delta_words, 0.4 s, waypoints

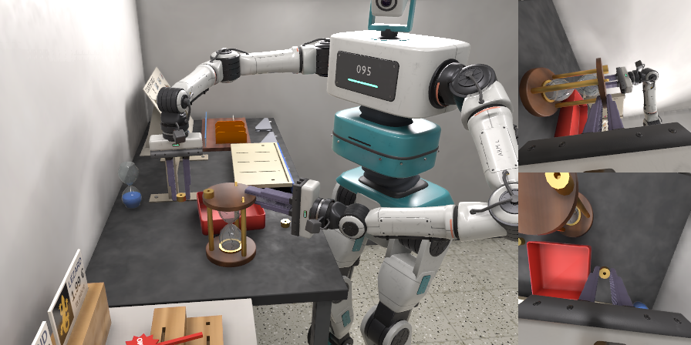R -208 537 1023, 1 100 0, -99 1 -16, 24. L -18 484 923, -88 0 48, 0 -100 0, 10. Base. Camera 645, 0 42 91, 100 0 0

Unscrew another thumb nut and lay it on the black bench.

R left 9 down 66 away 8 cw 38 close 24 L up 1 tipaway 0 close 9 B500500500
